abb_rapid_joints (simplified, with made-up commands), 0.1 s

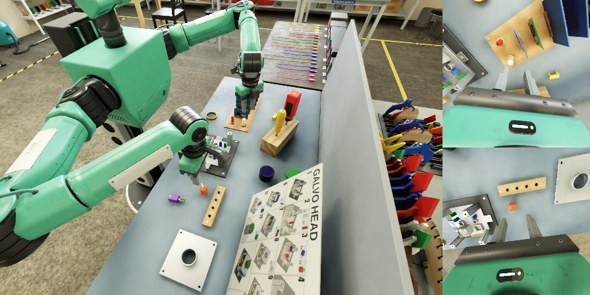R joints 105 62 -96 122 -80 93 -121, 475 -287 141, 0 1 -100, 1 -100 -1, 42. L joints 105 36 -102 111 -81 82 -147, 527 124 105, 1 0 -100, 64 77 0, 34. Torso joints 568. Base. Camera 669 -586 666, -24 61 -75, 94 33 -3
T_ROB_R: MoveAbsJ [105.1,62.4,-95.6,122.1,-80.0,92.5,-121.0], v10, fine, tool0;
T_ROB_R: g_MoveTo 42.3;
T_ROB_L: MoveAbsJ [104.9,36.2,-102.4,111.0,-80.5,82.4,-146.9], v10, fine, tool0;
T_ROB_L: g_MoveTo 33.6;
Set_torso [568.4];
Set_base [0.0,0.0,0.0];

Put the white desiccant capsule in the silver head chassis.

T_ROB_R: MoveAbsJ [104.2,63.0,-95.9,122.0,-81.3,91.9,-121.8], v100, fine, tool0;
T_ROB_L: MoveAbsJ [102.4,35.1,-103.2,112.4,-83.4,80.6,-148.8], v300, fine, tool0;
Set_base [0.0,0.1,0.0];
